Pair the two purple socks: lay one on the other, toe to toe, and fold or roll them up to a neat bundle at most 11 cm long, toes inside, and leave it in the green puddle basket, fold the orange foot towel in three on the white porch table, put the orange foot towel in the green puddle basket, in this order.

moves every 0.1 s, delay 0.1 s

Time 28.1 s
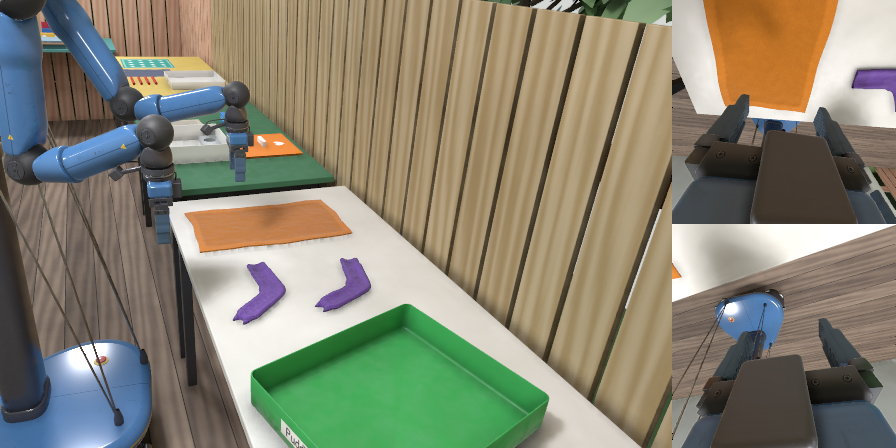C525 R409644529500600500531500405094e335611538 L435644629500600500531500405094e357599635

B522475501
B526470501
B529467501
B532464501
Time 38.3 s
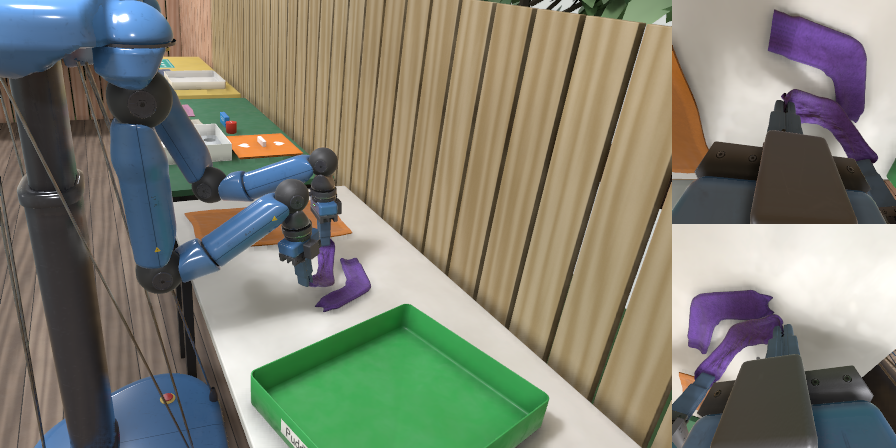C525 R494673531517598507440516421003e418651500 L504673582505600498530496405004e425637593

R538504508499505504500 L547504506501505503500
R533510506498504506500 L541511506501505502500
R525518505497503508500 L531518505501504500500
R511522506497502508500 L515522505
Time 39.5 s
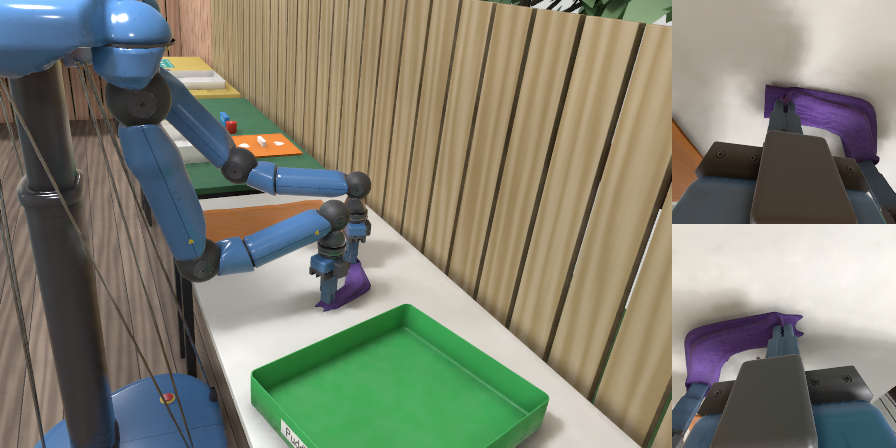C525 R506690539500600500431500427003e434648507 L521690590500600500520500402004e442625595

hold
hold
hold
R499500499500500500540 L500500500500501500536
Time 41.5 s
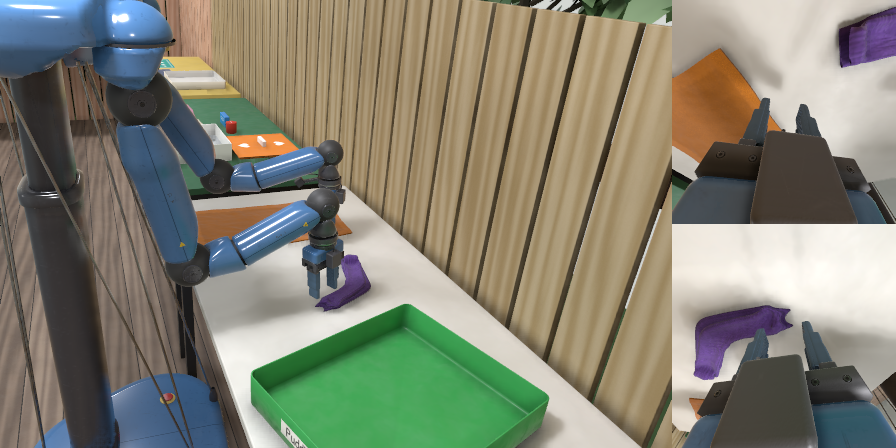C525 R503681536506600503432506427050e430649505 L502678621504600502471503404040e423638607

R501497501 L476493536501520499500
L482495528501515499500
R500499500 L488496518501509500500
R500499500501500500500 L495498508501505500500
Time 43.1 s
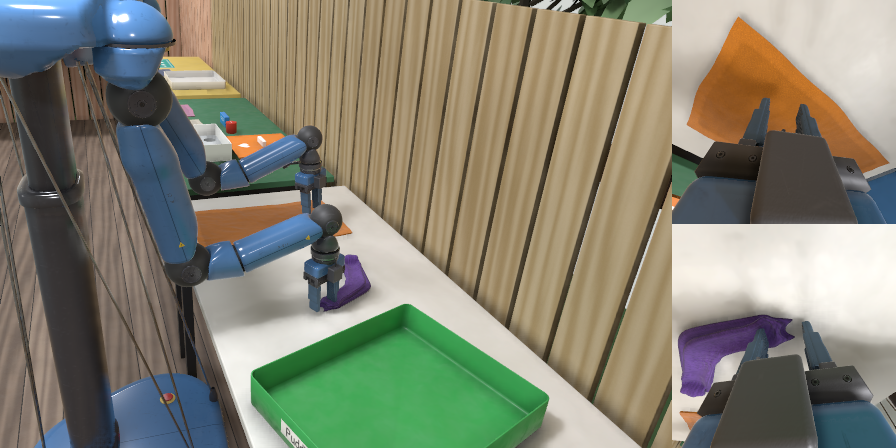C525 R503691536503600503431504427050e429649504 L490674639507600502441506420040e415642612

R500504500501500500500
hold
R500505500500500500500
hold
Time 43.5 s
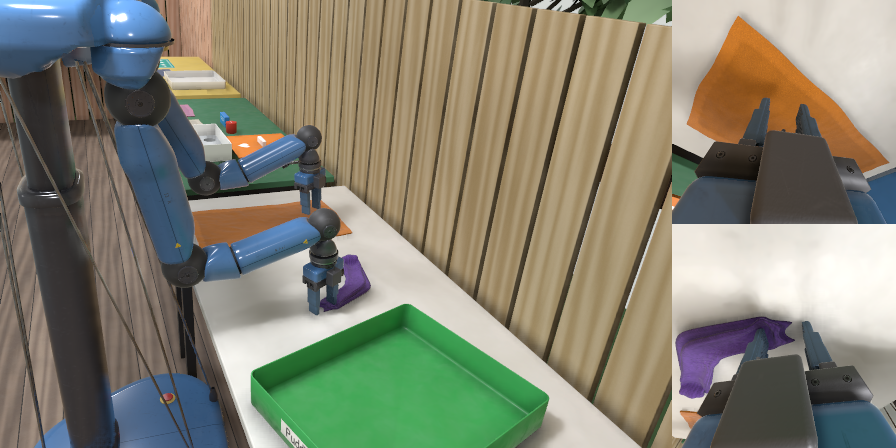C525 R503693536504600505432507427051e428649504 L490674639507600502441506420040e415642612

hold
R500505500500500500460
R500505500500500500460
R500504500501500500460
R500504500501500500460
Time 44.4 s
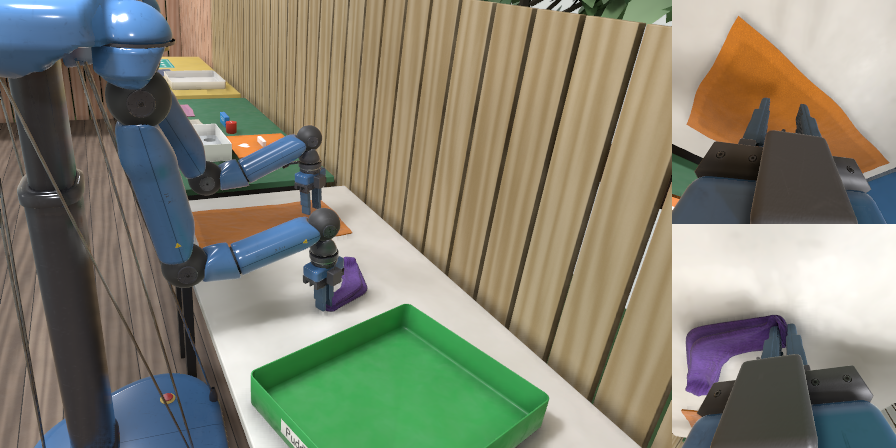C525 R504693536505600506432508427009e428649504 L490674639507600502441506420040e415642612

hold
hold
R498505499
R498501500498498502500
R499495502497496503500
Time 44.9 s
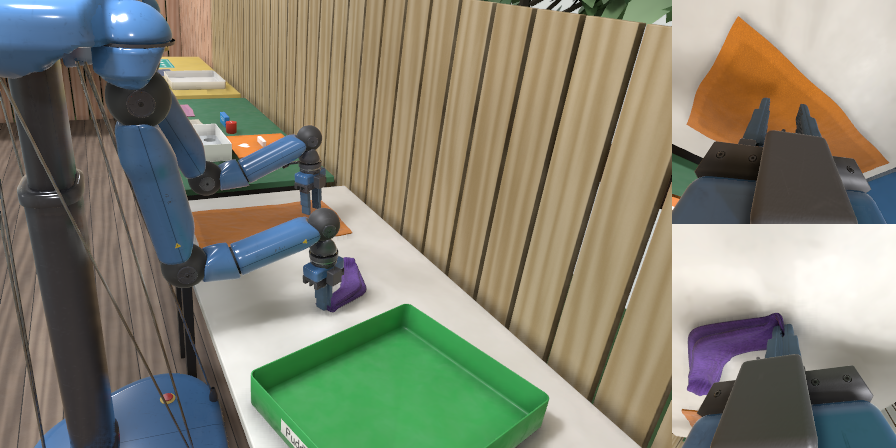C525 R503693536505600505432507427004e428649503 L490674639507600502441506420040e415642612

R503486507496492504500
R506478513497489503500
R508477519498488500500
R510480524500487498500
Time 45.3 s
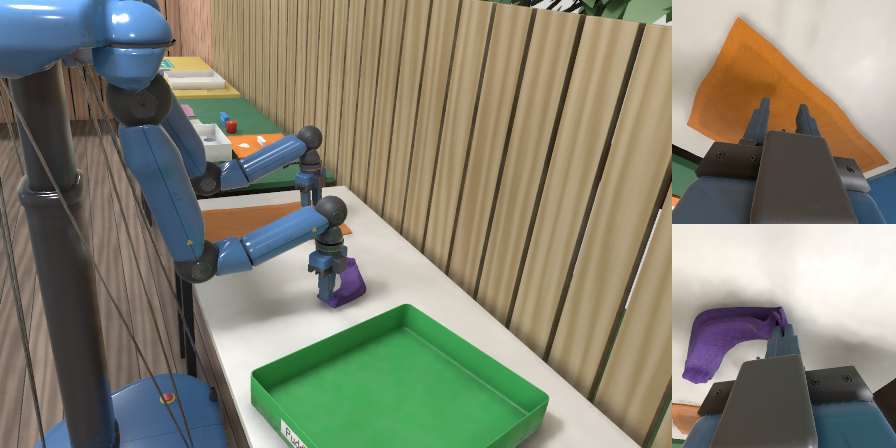C525 R505686540501600501442501419004e433648507 L490674638507600502441506420040e415642612

R512484527501488499500
R513489529500489500500
R513493530500489501500
R513496531500489501500
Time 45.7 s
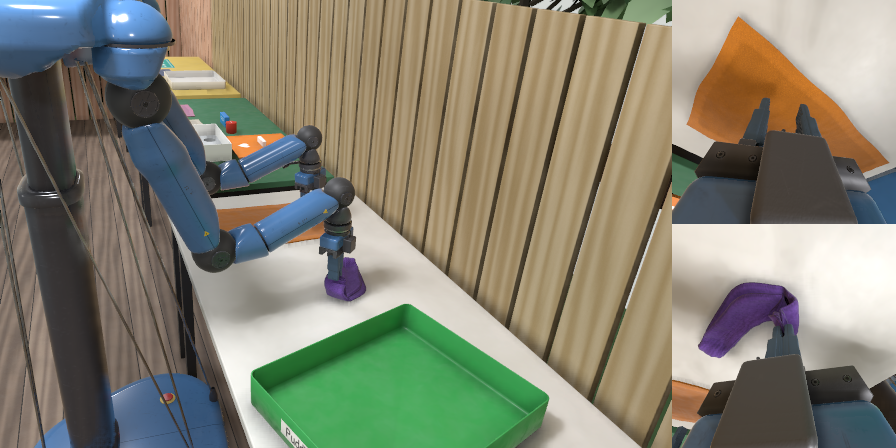C525 R509680551502600501456502410004e442645513 L490674639507600503441506420040e415642612

R513500531499490501500
R513503530499490501500
R513506529500489501500
R512510528500487500500
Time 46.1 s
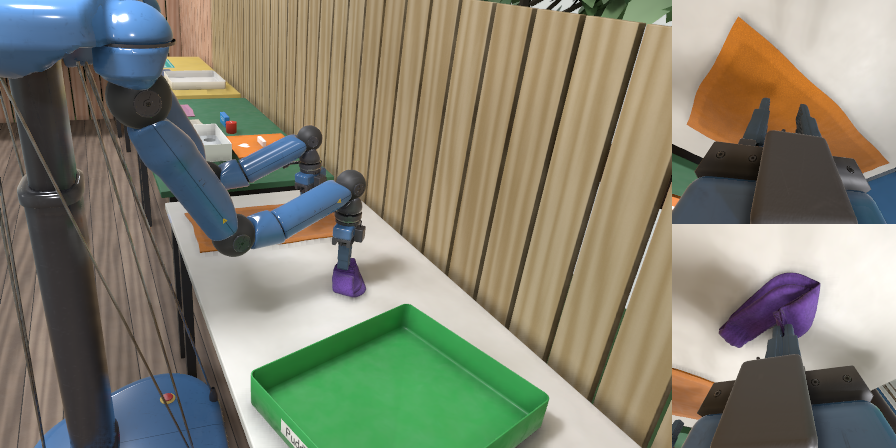C525 R516681567499600499473499404004e450639522 L490674639507600502441506420040e415642612

R511514524500486499500
R509517519501487499500
R505514512501490500500
R502510506500493500500
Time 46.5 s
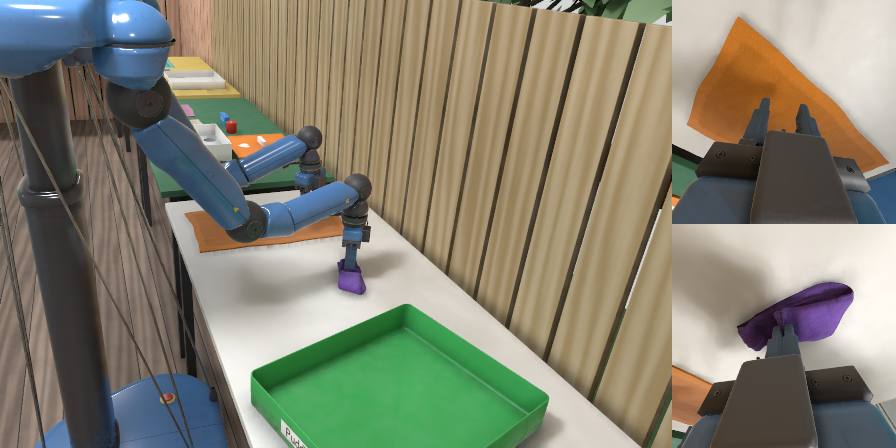C525 R520687576499600499492499400004e456634529 L490674639507600502441506420040e415642612

R501505502500496500500
hold
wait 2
R499500501500500500540
R500499501500500500540
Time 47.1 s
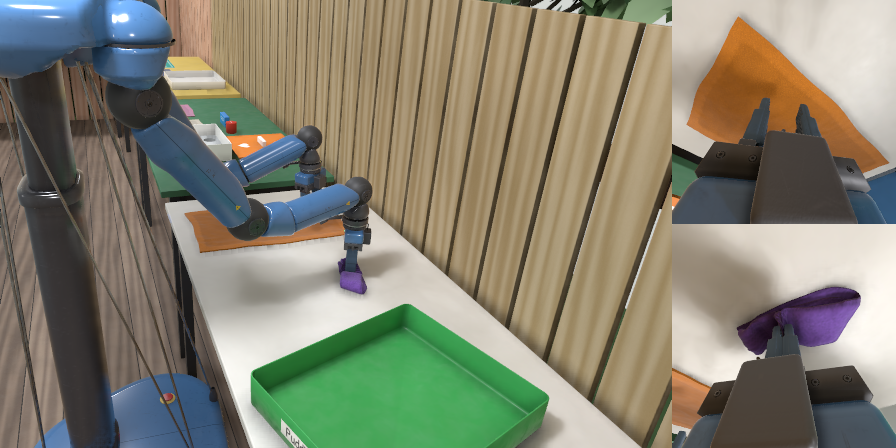C525 R521689577499600499497499400004e457633530 L490674639507600502441506420040e415642612

R500499502500500500540
R500499502500500500540
R500498503500500500540
R500497503500500500537
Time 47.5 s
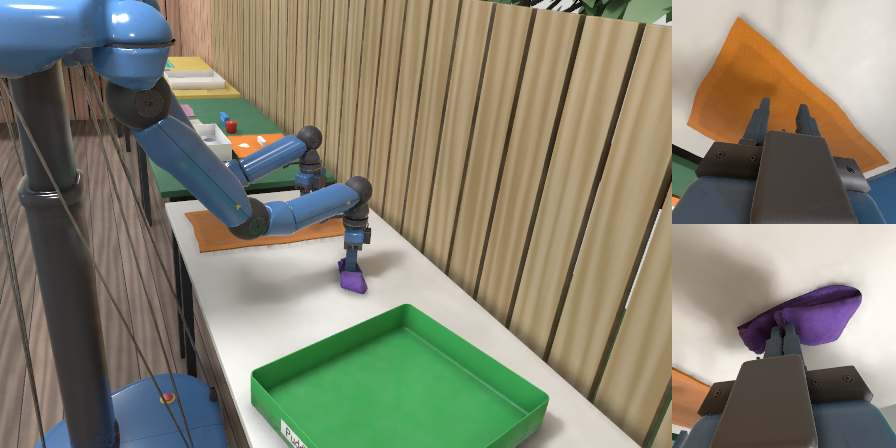C525 R521689578499600499497499400007e457633530 L490674639507600502441506420040e415642612

R500495504
R500492503
R500485500
R500479494
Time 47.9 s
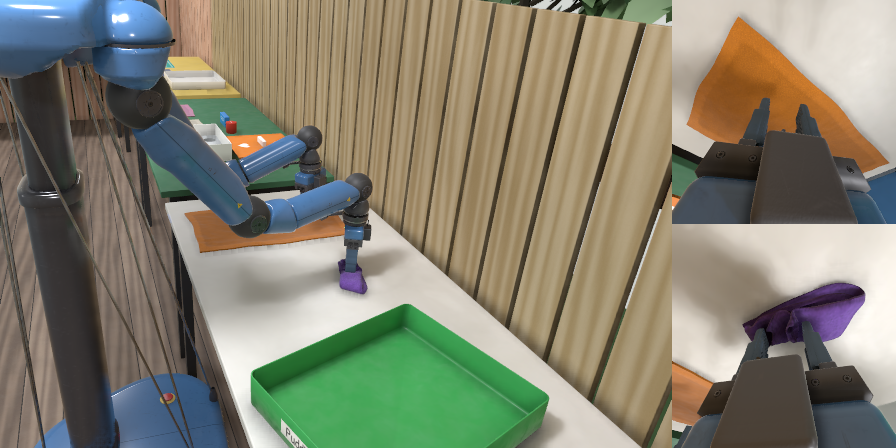C525 R521687580499600499497499400051e458632531 L490674639507600502441506420040e415642612

R499481481
R498487467
R498492460
R498495459500500500500
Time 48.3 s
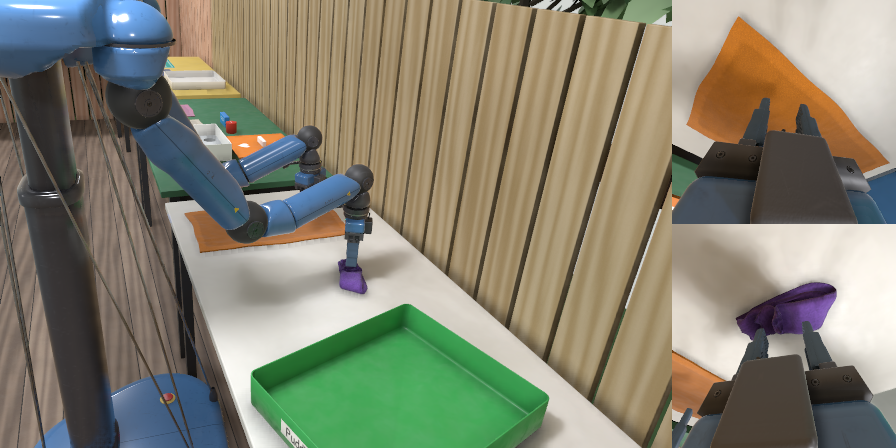C525 R520679572499600499497499400051e456635527 L490674639507600502441506420040e415642612

R498498468
R499499480
R500499491
hold
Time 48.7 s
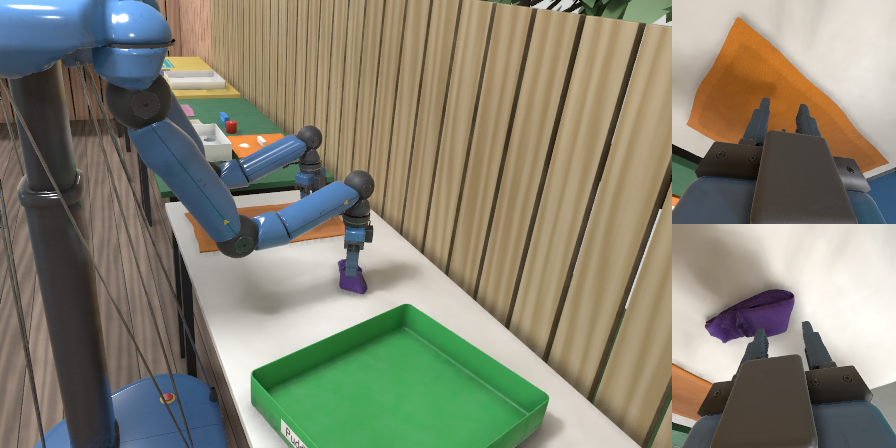C525 R520678557500600500497500400051e453639520 L490674638507600502441506420040e415642612

R500500500
hold
R500501500
R501506500
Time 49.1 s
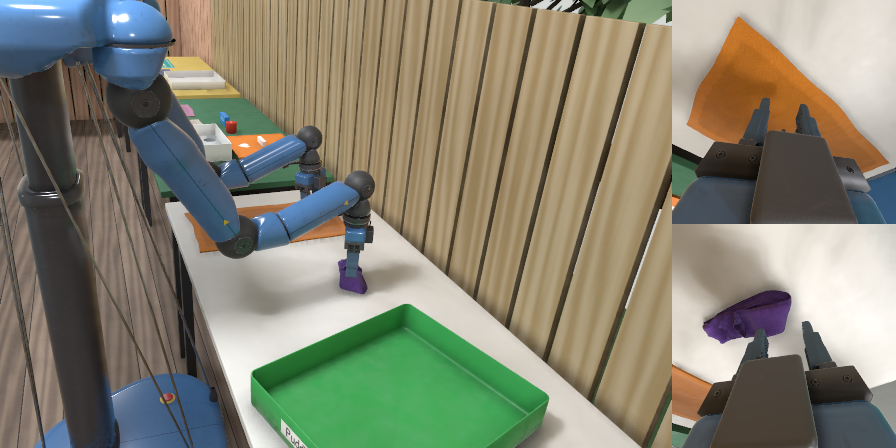C525 R520678557499600499497499400051e453639520 L490674639507600502441506420040e415642612

R502512500
R503520500
R503526500
R502526500
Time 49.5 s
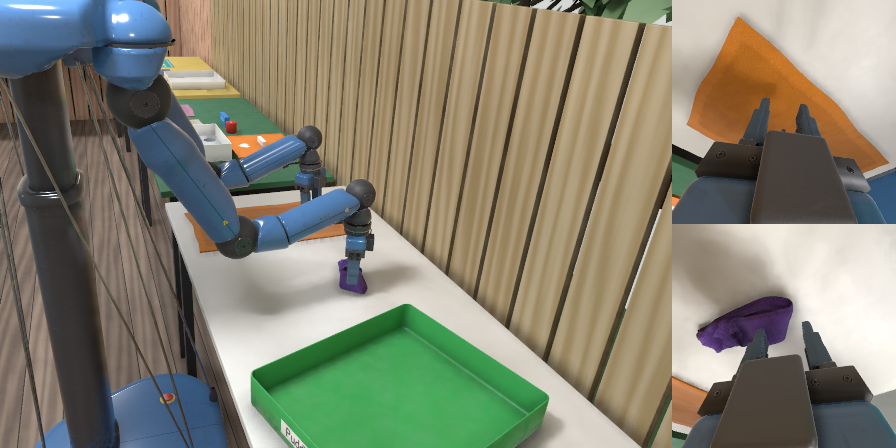C525 R521685557499600499497499400051e453639519 L490674639507600502441506420040e415642612

R501522500
R500515500
R499509500
R499508499
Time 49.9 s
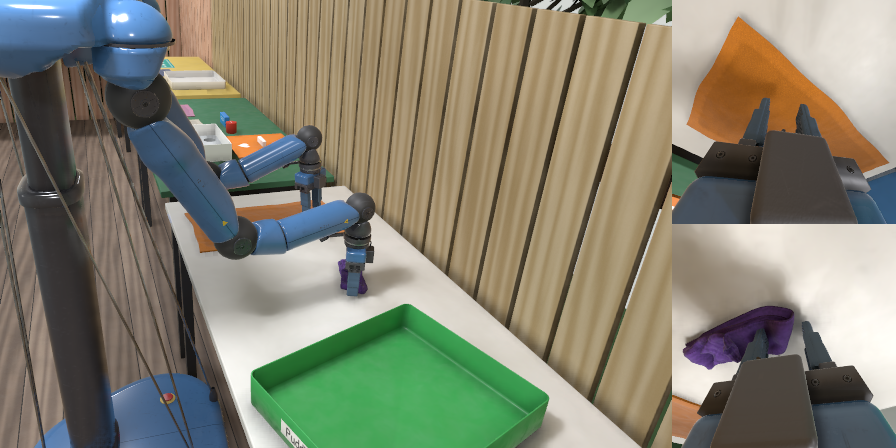C525 R522692557500600500497500400050e452639519 L490674638507600502441506420040e415642612

hold
hold
hold
R499507499499500500460
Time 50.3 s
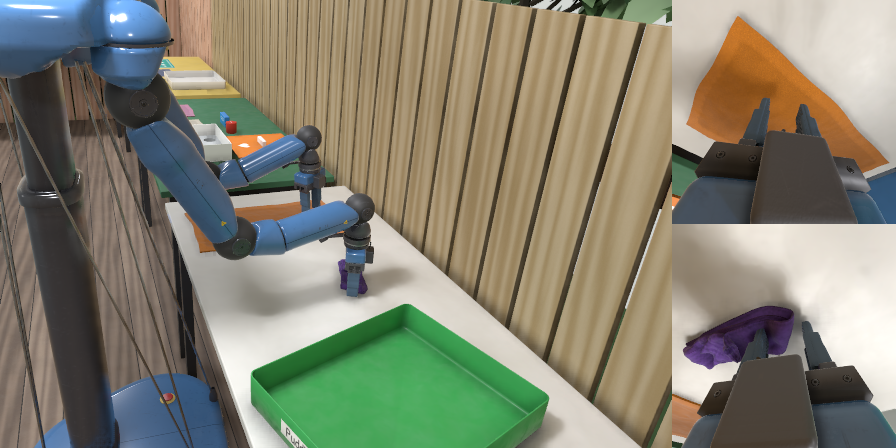C525 R522692557500600501497501400050e452639519 L490674638507600502441506420040e415642612

R499507499498500500460
R499507499498500501460
hold
R499507499498500501460
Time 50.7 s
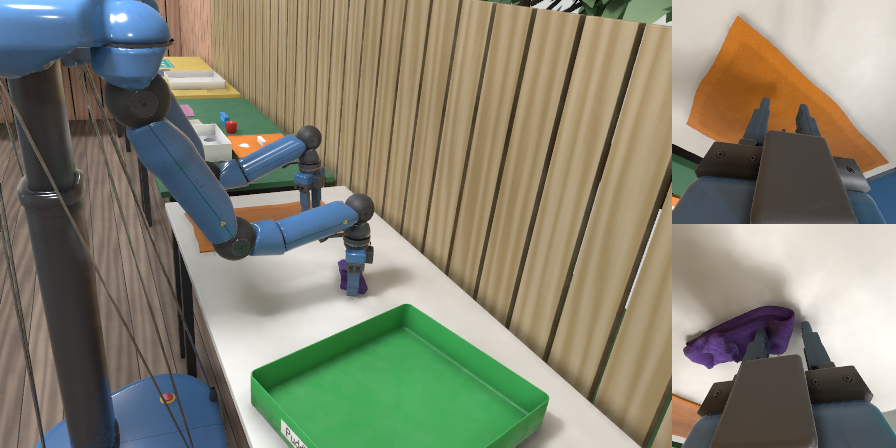C525 R522692558500600501497501400042e452640519 L490674638507600502441506420040e415642612

R499507498498500501490
R499508497498500501490
R498508496498500501494
R498508496498501501494
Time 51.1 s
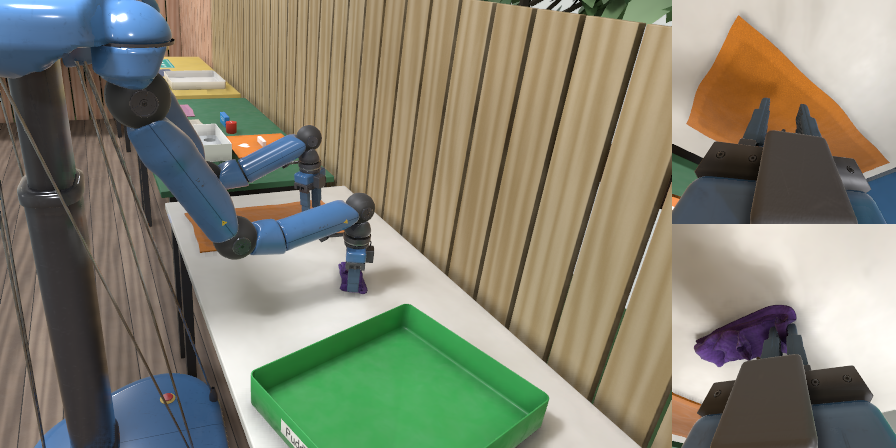C525 R522692558500600501498501400011e452639519 L490674639507600502441506420040e415642612

R498508497498501501495
R498508497499500501495
R498508497499500501495
hold
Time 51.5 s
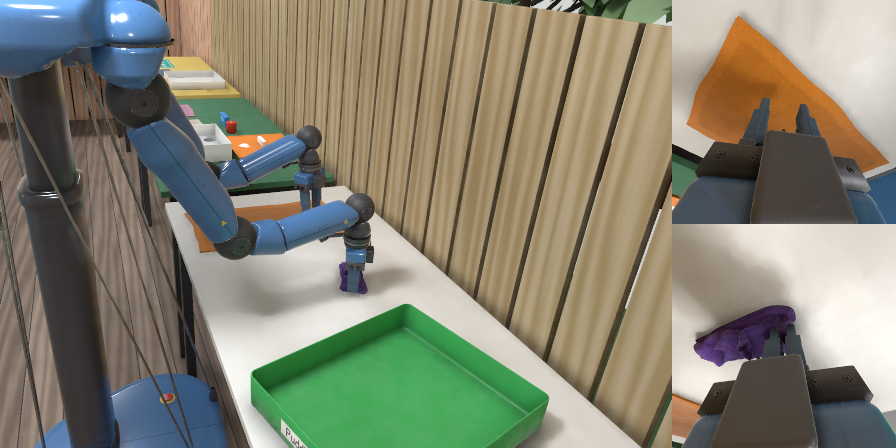C525 R522692558501600501497501400009e452639519 L490674639507600502441506420040e415642612

hold
R498506498
R498502498498499501500
R498496500
R498487505499498501500
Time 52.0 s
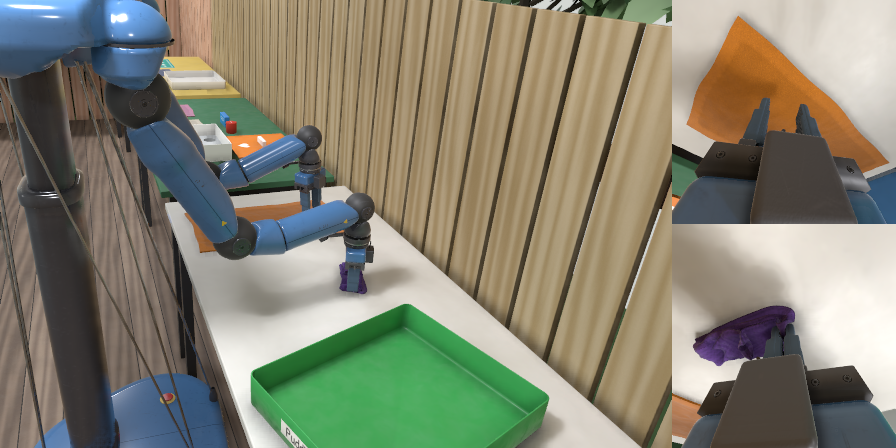C525 R522692558500600500498500400007e452639519 L490674639507600502441506420040e415642612

R498479510500496500500
R498476515500495500500
R497479519500496500500
R498483523500496500500
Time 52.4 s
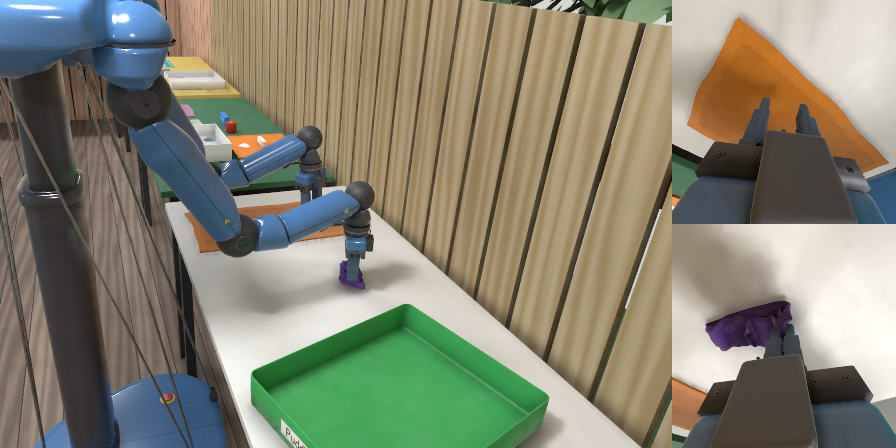C525 R521686560500600500502500400007e453638521 L490674638507600502441506420040e415642612

R497489526500496500500
R497493527500496500500
R496498527500495501500
R497503527500495500500
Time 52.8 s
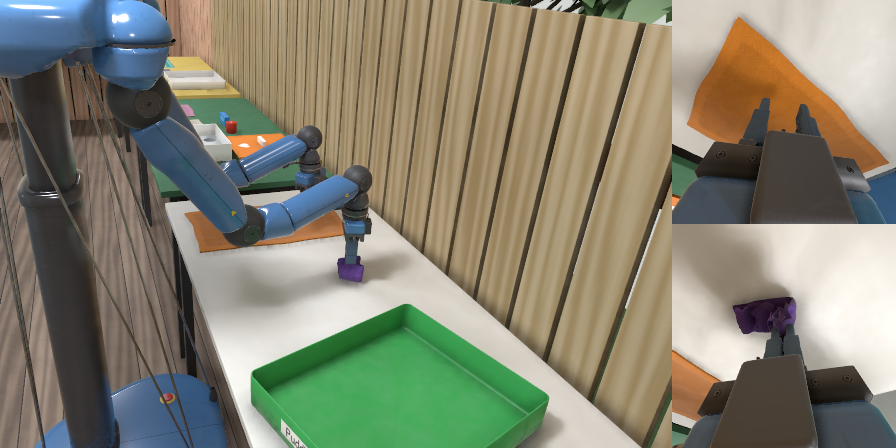C525 R520679571500600500508500400007e455635527 L490674639507600502441506420040e415642612

R497509525500495500500
R497513521500495500500
R498514516500496500500
R499513510501497500500
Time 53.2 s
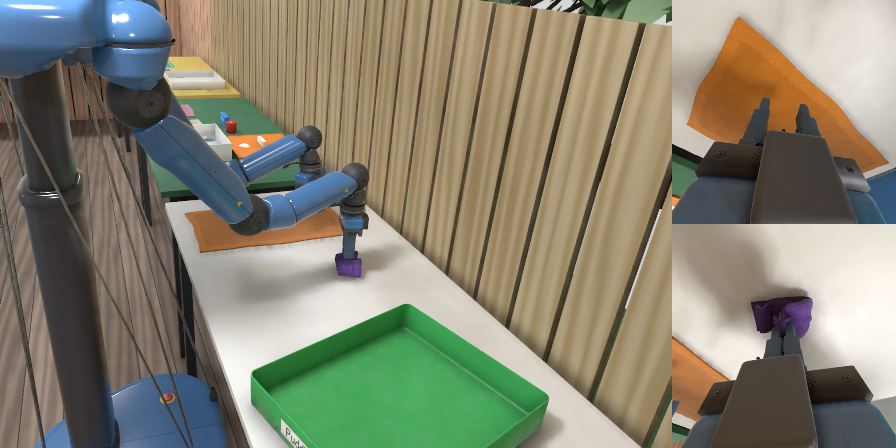C525 R518682584500600499517499401007e457631534 L490674639507600502441506420040e415642612

R500508505501498500500
R499503501
R500501500500499499500
hold
